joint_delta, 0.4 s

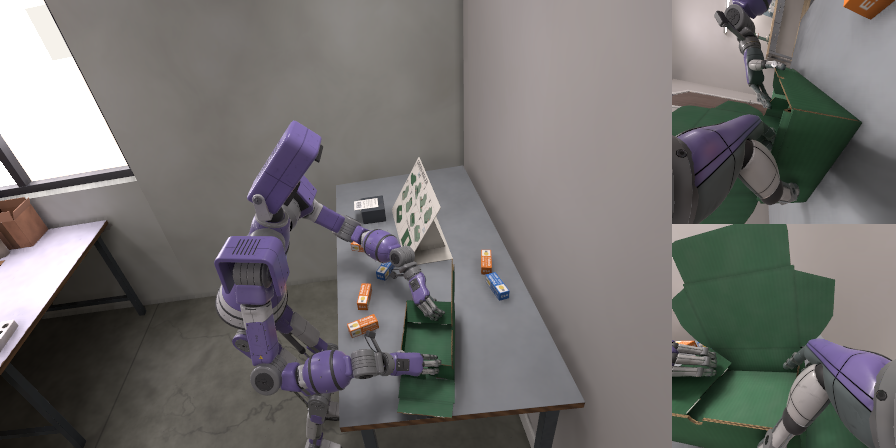R joints 19 27 0 107 53 -50 22, 490 -188 67, 17 65 -75, 98 -15 9, 96, tips 15 -15 121, 21 101 126, 9 111 123, -15 107 120. L joints 49 28 -45 93 58 -37 -72, 548 19 53, 66 -13 -74, 3 99 -14, 42, tips 15 -19 124, 21 -79 126, 4 -74 125, -12 -74 122. Torso joints 467. Base. Camera 591 -1043 1226, -24 78 -58, 97 18 -17

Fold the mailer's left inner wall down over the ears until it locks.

R500492511509497475508500t500501501i500504499m495496501r503494501 L577459461452432349572489t500490499i500506500m500505500r500505500 B500500500
